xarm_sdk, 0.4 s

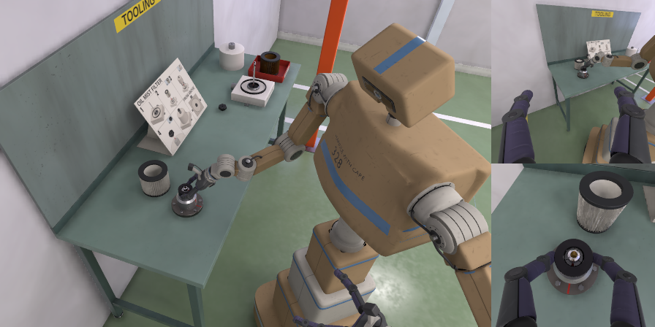R 503 -388 948, 59 -34 -73, -51 -86 0, 51, tips 0 -33 145, 0 34 146. L 324 278 1260, 40 -87 -28, -90 -43 6, 126, tips 0 75 146, 0 -74 147. Base. Camera 623 541 2032, -26 -65 -71, -94 34 3
right.set_servo_cartesian([503.1, -388.4, 947.8, -179.7, -43.4, -30.6])
right.set_gripper_position(340)
right.move_thumb(0.0, -33.0, 145.1)
right.move_index(0.0, 34.1, 146.0)
left.set_servo_cartesian([324.4, 277.5, 1259.8, 168.2, -73.3, -53.1])
left.set_gripper_position(850)
left.move_thumb(0.0, 74.6, 146.0)
left.move_index(0.0, -74.1, 146.5)
base.move(0.0, 0.0, 0.0)

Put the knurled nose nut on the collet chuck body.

right.set_servo_cartesian([504.1, -387.8, 946.5, -180.3, -43.3, -50.2])
right.set_gripper_position(239)
right.move_thumb(0.0, 2.5, 131.3)
right.move_index(0.0, -16.7, 121.1)
left.set_servo_cartesian([325.0, 277.8, 1259.6, 168.4, -73.3, -53.3])
